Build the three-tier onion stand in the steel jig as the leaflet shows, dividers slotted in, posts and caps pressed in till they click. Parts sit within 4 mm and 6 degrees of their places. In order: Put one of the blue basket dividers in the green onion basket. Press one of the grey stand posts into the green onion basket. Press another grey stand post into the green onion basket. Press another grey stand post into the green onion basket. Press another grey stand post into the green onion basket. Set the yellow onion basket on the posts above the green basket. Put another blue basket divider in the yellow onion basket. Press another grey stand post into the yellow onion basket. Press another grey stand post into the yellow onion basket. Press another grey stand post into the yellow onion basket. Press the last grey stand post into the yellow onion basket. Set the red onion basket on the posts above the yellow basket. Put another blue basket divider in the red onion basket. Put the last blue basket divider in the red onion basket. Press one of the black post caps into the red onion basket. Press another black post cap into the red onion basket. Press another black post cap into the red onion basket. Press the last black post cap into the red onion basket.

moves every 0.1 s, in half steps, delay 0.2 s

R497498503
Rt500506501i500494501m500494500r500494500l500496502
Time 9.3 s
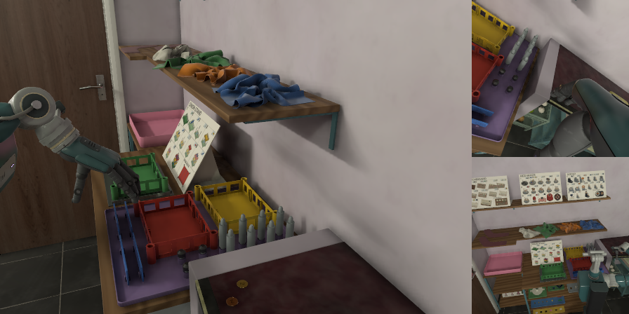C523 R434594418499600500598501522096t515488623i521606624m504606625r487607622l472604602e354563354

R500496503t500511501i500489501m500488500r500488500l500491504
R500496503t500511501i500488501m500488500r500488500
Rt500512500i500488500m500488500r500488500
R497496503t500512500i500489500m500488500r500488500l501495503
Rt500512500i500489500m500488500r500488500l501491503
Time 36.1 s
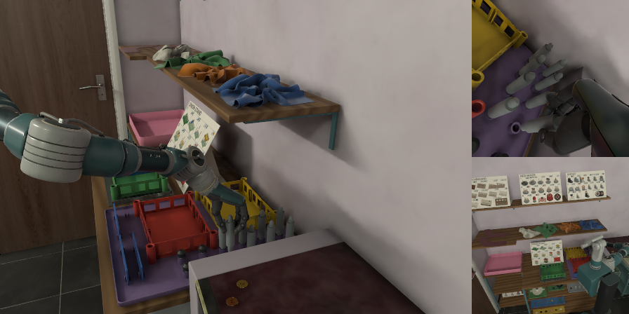C523 R498639457507598484592500538016t515530624i522561625m504560625r487555621l472557610e423558396

R486424512502492499500i499491497
R476408521500490500500m501495498
R463404540500486500500t501513496i499490497
R452414555500486500500t502515496
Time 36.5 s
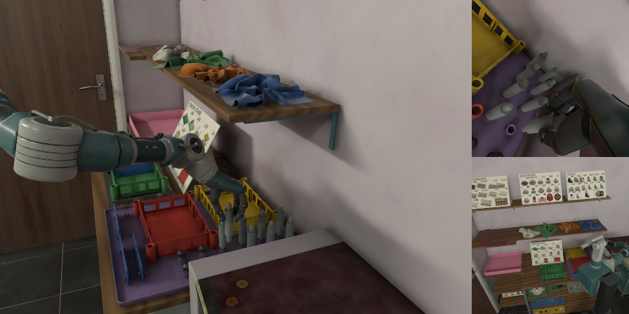C523 R497628459508599485591499542016t515530624i521562626m503560625r487555621l472557610e421557393

R444432570500484500500
R439446582500484500500
R436462591500484500500i500489496
R436474593500484500500
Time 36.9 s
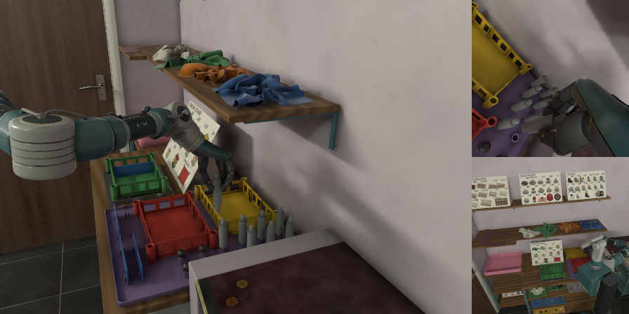C523 R487612470509599486586500551016t515530624i521562626m504560625r487555621l472557610e421555392

R437484595500484500500e534498545
R437490598500482500500e536496551
R439494601500482500500
R441500600501482502500
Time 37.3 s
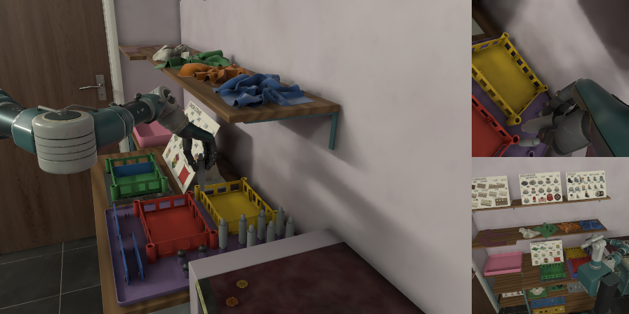C523 R475607490511599487579499561015t515530624i522561625m504560625r487555621l472557610e426556400

R442502601501482502500
R442506601500482500500
R444508603500480500500e530506583
R446510603500480500500e526506584
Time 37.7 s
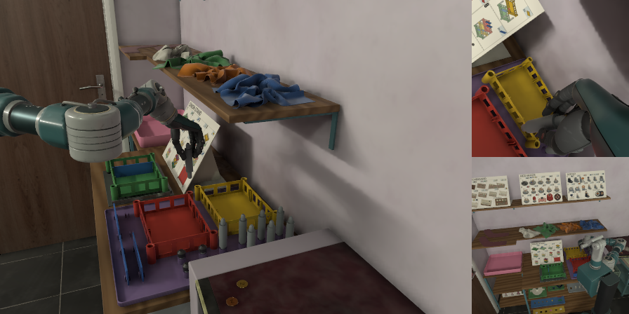C523 R463607510512599489571499571015t515530624i522561625m504560625r487555621l472557610e434556413

R446510603502480499500e521504588
R446512603502482499500
R448514601503482500500
R448514601501482502500
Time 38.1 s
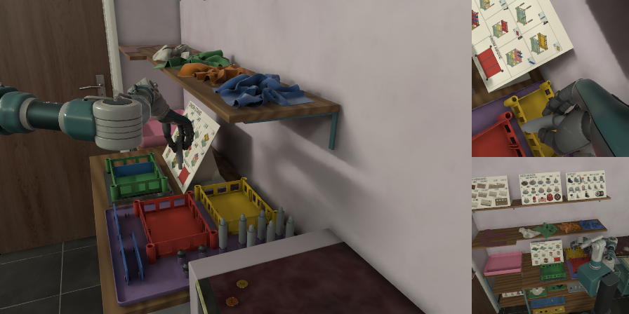C523 R453610531514599490560499580015t515530624i522561625m504560625r487555621l472557610e439557431

R448516601502480499500
R449516603502480499500e495510592
R451518602502482499500e490508591
R451516602502482499500e484508594
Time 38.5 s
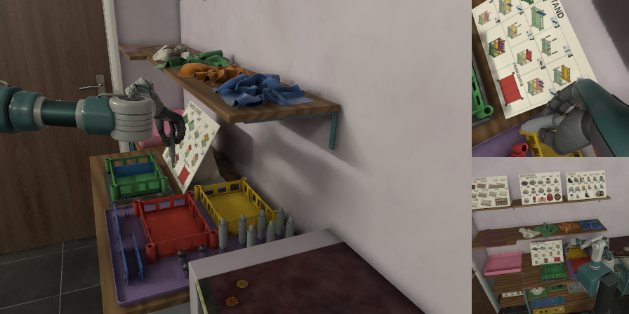C523 R443613553515599493549499587015t515530624i522561625m504560625r487555621l472557610e441560451

R448520601500482500500
R448520601500482500500
R448520601502484499500
R449522600502484499500
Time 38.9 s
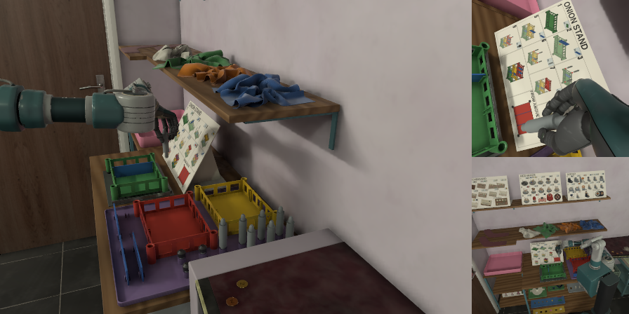C523 R433617574516599494538500593015t515530624i522561625m504560625r487555621l472557610e437562470

R448522599503484500500e453510592
R448522599503484500500
R447522600502484499500
R445526598502486499500
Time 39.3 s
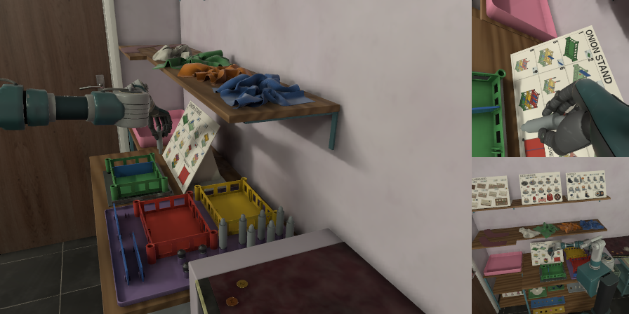C523 R423622594516599496527499596015t515530624i522561625m504560625r487555621l472557610e429565489

R445526596502486499500
R447526589502488499500
R456522571503490500500
R467516547503494500500
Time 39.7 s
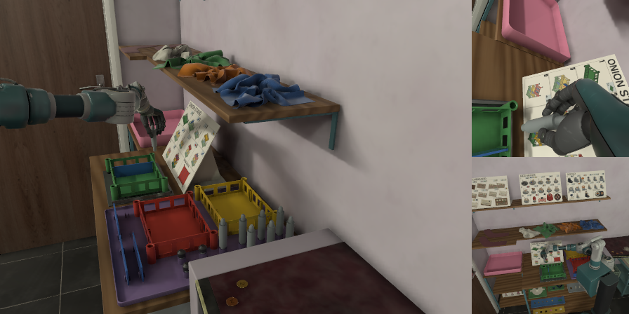C523 R412627615517599498516499599015t515530624i522561625m504560625r487555621l472557610e414569507

R483508523
R494502508502498499500
hold
hold
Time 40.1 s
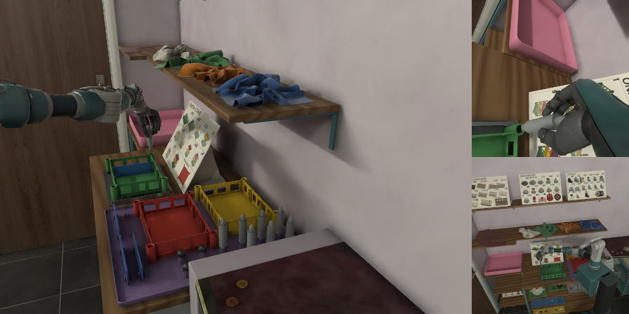C523 R407630624517599500513498599015t515530624i522561625m504560625r487555621l472557610e401571517

hold
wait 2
R499500496
R500500494
hold
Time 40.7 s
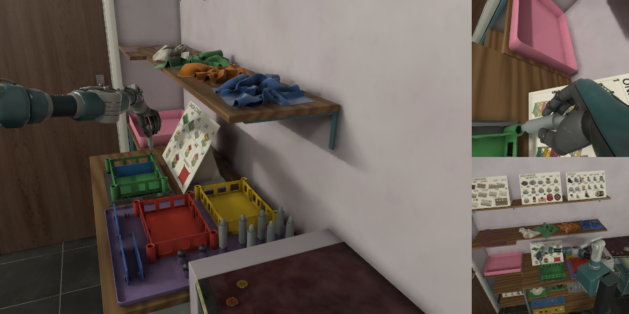C523 R407630624517599500512498599015t515530624i522561625m504560625r487555621l472557610e401571517

hold
hold
R496504498497500500500
R497512500496502501500
R497520500
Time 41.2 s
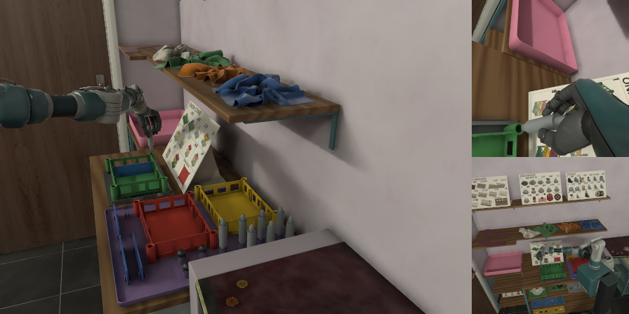C523 R407630624517599500512498599015t515530624i522561625m504560625r487555621l472557610e401571517

R499522498
R499526496
R499528496
R497528497
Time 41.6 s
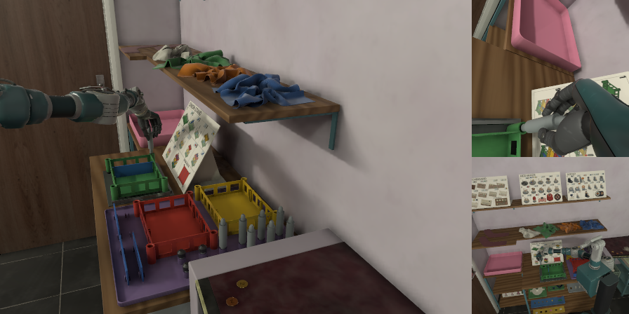C523 R407634624516599498513500599015t515530624i522561625m504560625r487555621l472557610e398573519

R497524497t503515496m500494498
R499514496
hold
hold
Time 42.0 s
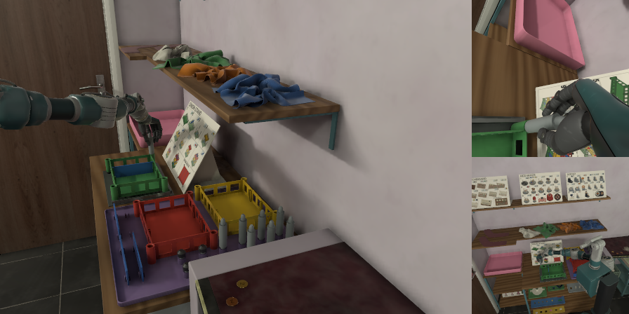C523 R407640624516599498513500599015t515530624i522561625m504560625r487555621l472557610e396576519

hold
R497516497t503519494i499488496m501494497
R497526497t504529489i498483494m501492496
R496530495t504530488i498483493
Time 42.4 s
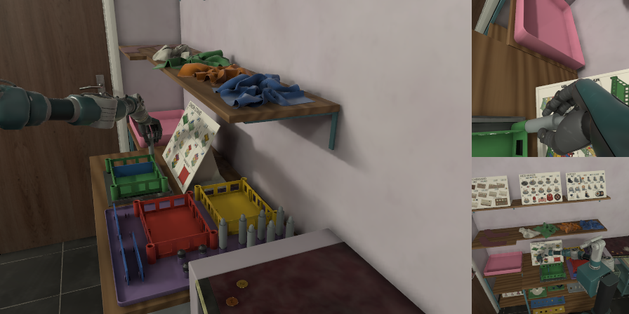C523 R407640624516599498513499599015t516530624i522561625m504559625r487555621l472557610e396576519

R498534494t505531488i499481493m500490496r500499500l500499500
Rt504531487i500482493
hold
R499522496
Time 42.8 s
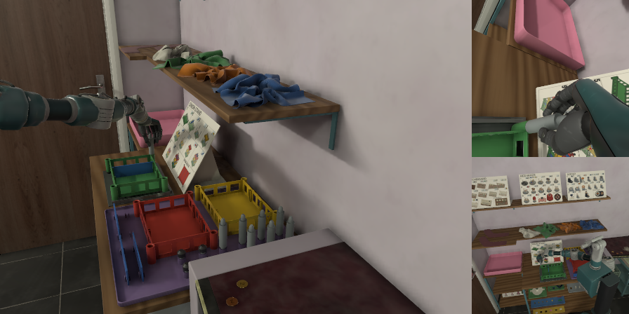C523 R407641624517599499513498599014t515531624i521561625m504559625r487554621l472557610e394576520

R499510496
R497508497
hold
hold
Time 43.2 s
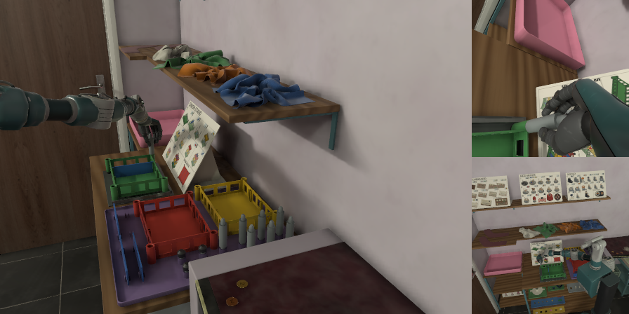C523 R407640624517599499513499599013t515532624i523561625m503560625r487554621l472556610e395576520

R497504497e502496499
R497498497e504492499
R497492497
R497486497
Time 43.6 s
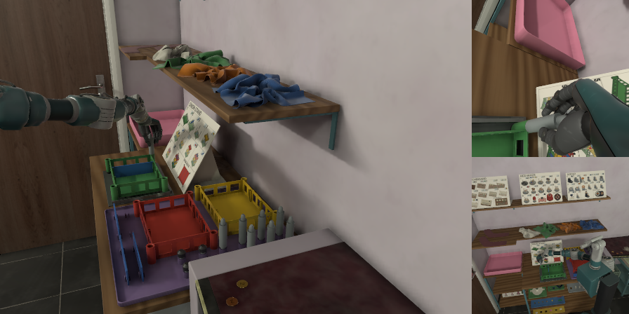C523 R407640624517599498513499599013t515532624i523561625m503560625r487554621l472556610e395576519

R497484497
hold
hold
hold
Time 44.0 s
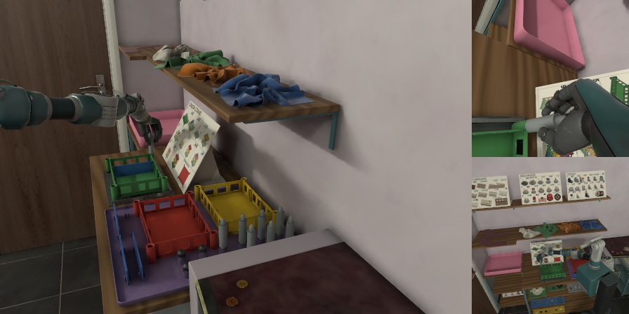C523 R407639624516599498513500599014t515532624i523561625m503559625r487554621l472556610e397575519

R497506497t502523492i498486495m501493497
R497512497t501508498i499495499m500497499
R497510497t500499500i500501500m500501500r500501500l500501500
Rt500499500r500502500l500502500
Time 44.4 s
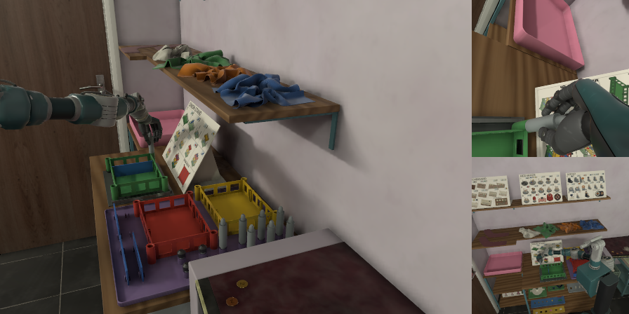C523 R407639624516599498513500599014t515532624i523561626m503560625r487554621l472556610e397575519

Rt500498500i500502500m500502500r500503500l500503500
R497496497t500498500i500502500m500502500r500503500l500503500
R497476497t500495500i500505500m500506500r500507500l500507500
R497454497t500491500i499510499m501513499r500517500l500515500
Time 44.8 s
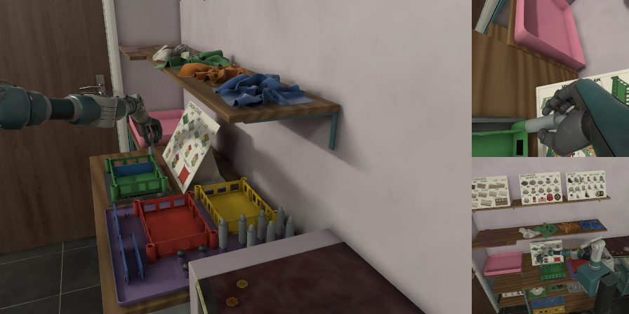C523 R407640624516599498513500599019t515529624i523564626m503562626r487556621l472558609e396575519

R499444496t500491500i499510499
R499448493i499507500m501507500r500512500l501510500
R510462478500504500500i499503500l500507500
R521478457501508502500e556486464
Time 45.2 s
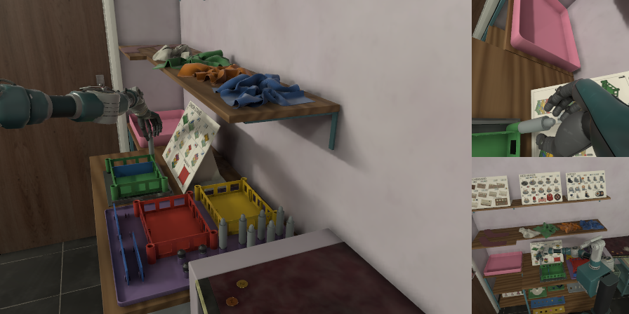C523 R407632624517599498513500599038t515520624i522573625m504574625r487572621l472572610e399572518

R539486429501516502500
R546486410501520502500
R552486399501524502500
R552488396503526503500
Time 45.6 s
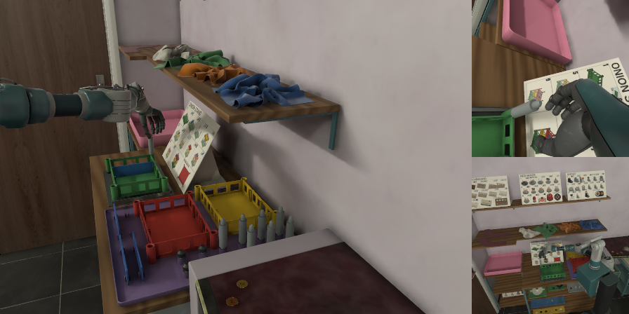C523 R413627614516599498521499598041t515519624i521575625m504575625r487575621l472578610e411569511

R554488397503528503500e564494412
R554490397501528502500e555488414
R554490397501530502500
R552492396500532503500
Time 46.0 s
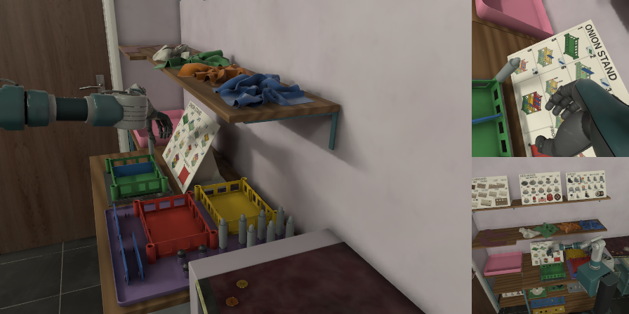C523 R424625593514599498538497592041t515518624i521575625m504575625r487575621l472578610e427568492

R552490396501532504500
R552490399503532503500e528494417
R552490399501532502500
R552490399501534502500
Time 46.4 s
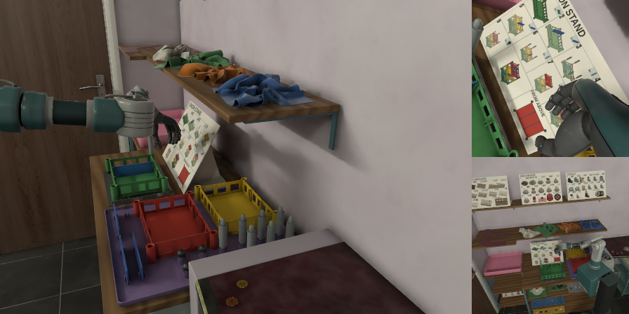C523 R435623571511599497557496582041t515518624i521575625m504575625r487575621l472578610e436567474

R554490397501534504500
R554492397503534503500e509494416
R554490397501534502500e506486415
R551492397501534502500
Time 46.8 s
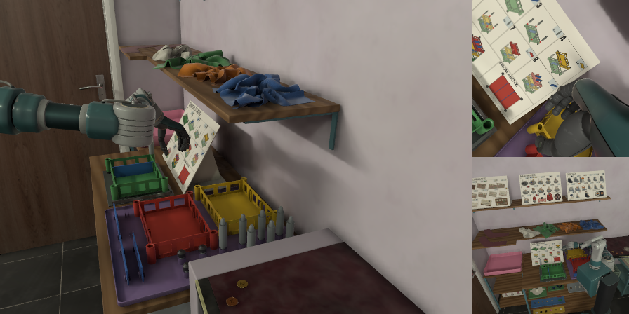C523 R447621550508600496575496566041t515518624i521575625m504575625r487575621l472578610e440566456

R551492397501534502500
R552496399503532503500
R554498397503532503500
R554502397503532503500e484488424
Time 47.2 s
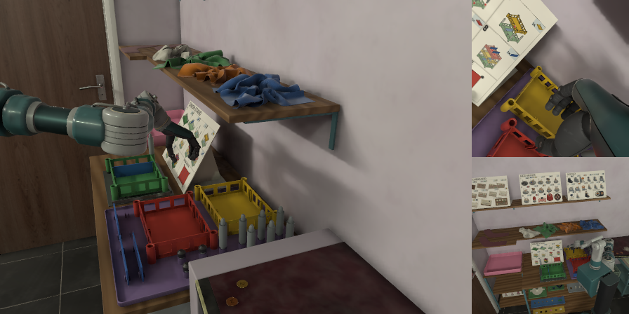C523 R458620529506600496589496546041t515518624i521575625m504575625r487575621l472578610e440564439

R554506397501532502500e482486431
R553512400501532502500
R553520400501530502500
R555524402501528502500
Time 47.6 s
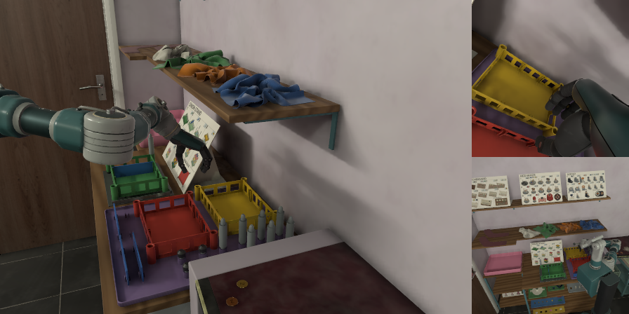C523 R469621508504600497597497524041t515518624i521575625m504575625r487575621l472578610e437562422

R555530402501528502500
R555532404503528503500
R553536409501526502500
R550536414501522502500
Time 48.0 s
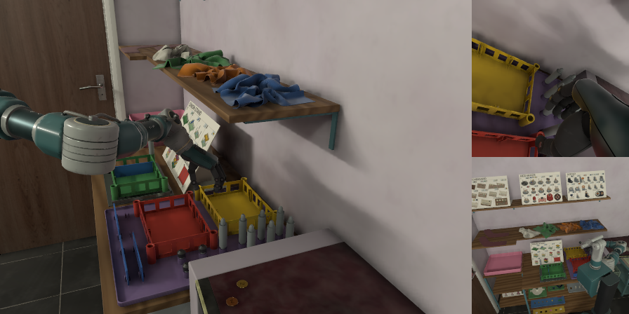C523 R481626488501600498600499504041t515518624i521575625m504575625r487575621l472578610e432562410

R539534432502518499500
R524528452502512499500
R510516475500506500500
R502506490
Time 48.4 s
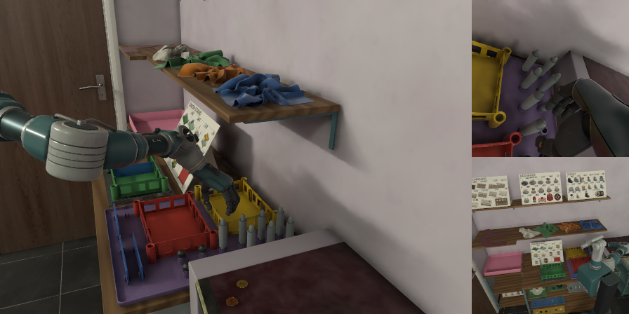C523 R491634472500600500599500489041t515518624i521575625m504575625r487575621l472578610e429562404

hold
hold
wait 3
R495496504
hold
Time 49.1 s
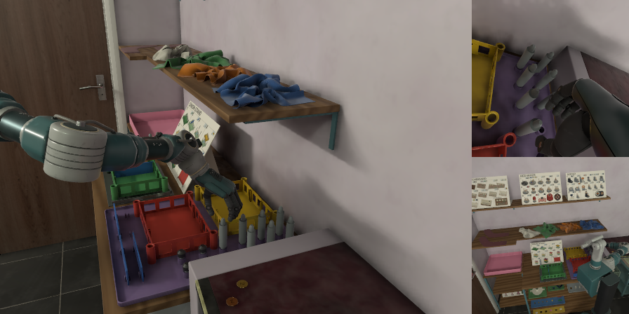C523 R492635470500600500599500488041t515518624i521575625m504575625r487575621l472578610e428562403

hold
hold
R500518503t500503500i500498500m500497500r500498500l500499500
R503536503502500499500t500505500i500496500m500495500r500496500l500497500e509508516
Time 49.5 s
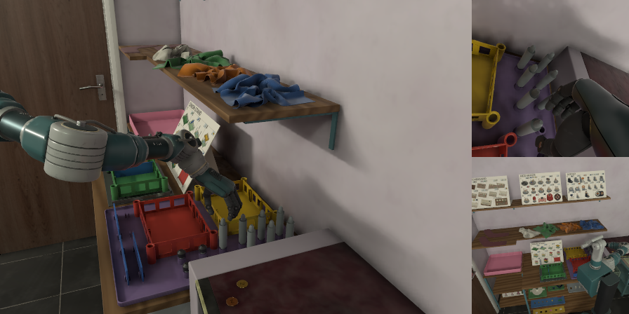C523 R492635471500600499599500488041t515518624i521575625m504575625r487575621l472578610e428562403

R503552503i500496500m500495500r500495500e509506516
R501552502t500504500i500496500m500495500r500496500l500497500e508510515
R497548500t500503500i500496500m500495500r500496500l500496500
R496540501t500503500i500496500m500495500r500496500
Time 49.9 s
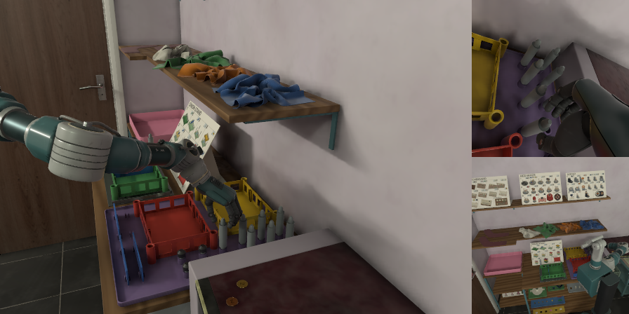C523 R493643471500600500599500488033t515523624i521571625m504570625r487571621l472575610e429563405

R497522500t500503500i500496500m500495500r500496500l500496500
Rt500503500i500496500m500495500r500496500l501495500
Rt500503500i500496500m500495500r500496500l501495500
Rt500504500i500496500m500495500r500496500l500494499
